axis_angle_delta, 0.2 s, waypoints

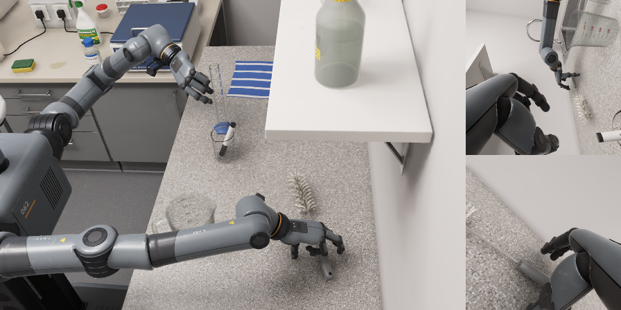R 845 -41 32, 25 -4 -97, 96 13 25, 95, tips 17 -9 123, 29 101 125, 6 103 125, -13 40 66. L 540 315 247, 75 0 -66, -23 94 -26, 23, tips 17 -20 124, 26 -73 125, 6 -44 75, -13 -41 66. Camera 828 -730 1059, -16 69 -70, 99 13 -10

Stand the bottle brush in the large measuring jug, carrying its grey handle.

right position: -0.4 0.0 0.2; rotation: -0.10 0.89 -0.44 2.3; gripper: 9.6; thumb: 0.0 -0.1 -0.1; index: 0.1 0.3 -0.1; middle: 0.0 0.2 0.0; ring: 0.0 0.0 0.0
left position: 0.0 0.0 0.0; rotation: -0.17 0.98 -0.10 0.8; thumb: 0.0 0.0 0.0; index: 0.1 0.0 0.0; middle: 0.0 0.0 -0.1; ring: 0.0 0.0 0.0
